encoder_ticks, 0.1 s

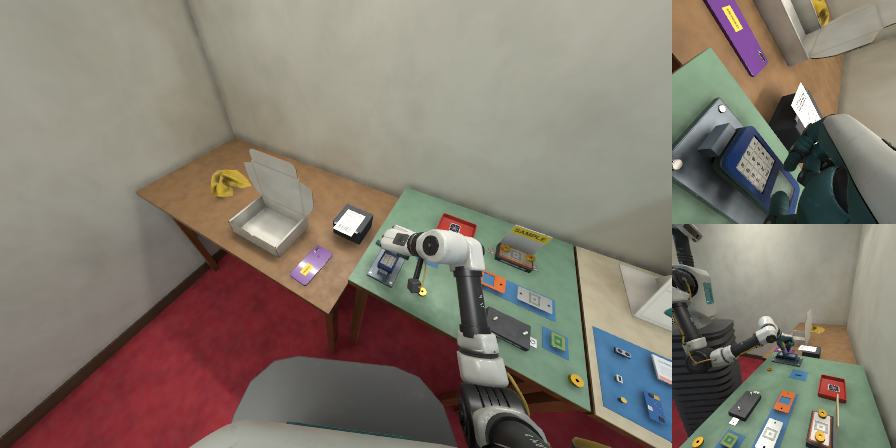R joints 13 14 103 -144 76 114, 494 -132 50, 38 -18 -91, 45 90 1, 11, tips 17 28 106, 18 64 108, 6 44 74, -10 40 66, -22 39 60. Torso joints 379. Base. Camera 79 4 629, 66 7 -75, 10 -100 0
2197,2205,3223,415,2917,3342,11,17,28,106,18,64,108,6,44,74,-10,40,66,-22,39,60,379,0,0,2048

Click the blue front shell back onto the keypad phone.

2194,2204,3223,412,2915,3340,5,17,32,107,18,58,108,6,44,74,-10,40,66,-21,39,60,379,0,0,2048
